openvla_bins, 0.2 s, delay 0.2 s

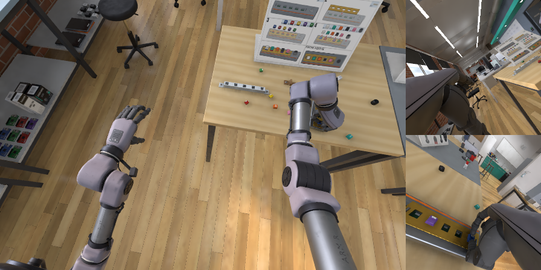R 483 -47 725, 0 36 93, 88 45 -17, 4, tips 15 30 109, 21 54 110, 5 45 63, -12 43 55, -28 40 51. L -212 -34 630, 22 -27 94, -20 93 32, 96, tips 15 12 123, 26 -105 124, 5 -106 125, -16 -106 122, -40 -102 103. Base. Camera 683, 0 -36 -93

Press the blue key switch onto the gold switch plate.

128 125 121 128 128 128 28 128 126 128 129 133 128 128 127 131 128 127 130 128 127 130 128 128 128 128 128 128 255 128 128 128 128 128 128 128 128 128 128 128 128 128 128 128 128 128 128
